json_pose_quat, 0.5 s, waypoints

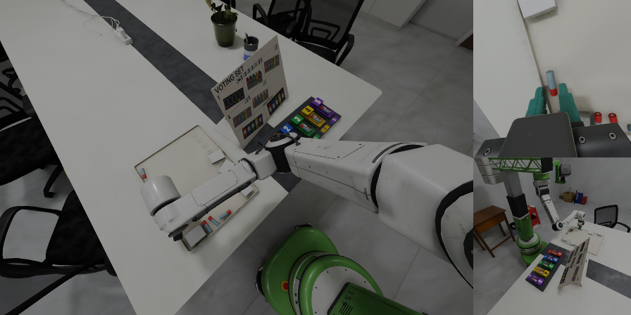R 673 292 52, 1 24 -97, -4 -97 -24, 23. Base. Head -42 65. Camera 487 155 658, 31 -28 -91, -67 -74 0
{"arm": {"position": [0.673, 0.292, 0.052], "rotation": [0.122, -0.992, 0.020, -0.002], "gripper": 0.023}, "base": [0.000, 0.000, 0.000], "head": [-0.733, 1.136]}

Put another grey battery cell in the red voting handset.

{"arm": {"position": [0.672, 0.300, 0.022], "rotation": [0.122, -0.992, 0.015, -0.001]}, "head": [-0.733, 1.134]}
